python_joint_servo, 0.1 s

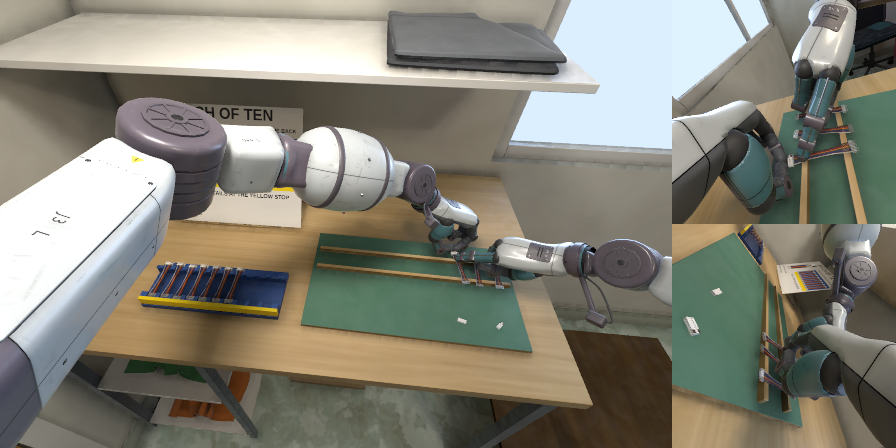R joints 54 75 -56 106 103 -19 -69, 660 -371 19, 47 2 -88, 39 89 23, 0, tips 44 96 117, 41 138 149, 8 49 80. L joints 107 3 -114 68 117 -27 -22, 717 -287 8, -11 -10 -99, -29 95 -6, 0, tips 24 -48 133, 28 -65 135, 9 -55 86. Torso joints 469. Base. Head 0 46. Camera 198 2 631, 70 0 -71, 0 -100 0
right.servo_j([0.948, 1.314, -0.973, 1.853, 1.805, -0.326, -1.200])
right.gripper.move(0.000)
right.move_thumb(0.044, 0.096, 0.117)
right.move_index(0.041, 0.138, 0.149)
right.move_middle(0.008, 0.049, 0.080)
left.servo_j([1.873, 0.049, -1.989, 1.189, 2.039, -0.473, -0.387])
left.gripper.move(0.000)
left.move_thumb(0.024, -0.048, 0.133)
left.move_index(0.028, -0.065, 0.135)
left.move_middle(0.009, -0.055, 0.086)
torso.move(0.469)
base.move(0.000, 0.000, 0.000)
head.move(-0.001, 0.798)

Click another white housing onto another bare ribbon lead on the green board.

right.servo_j([0.993, 1.293, -1.022, 1.839, 1.666, -0.371, -1.067])
right.move_thumb(0.045, 0.096, 0.118)
right.move_index(0.039, 0.104, 0.157)
left.servo_j([1.865, 0.041, -1.980, 1.168, 2.044, -0.486, -0.401])
left.move_thumb(0.024, -0.050, 0.132)
left.move_index(0.028, -0.064, 0.135)
left.move_middle(0.009, -0.054, 0.085)
torso.move(0.468)
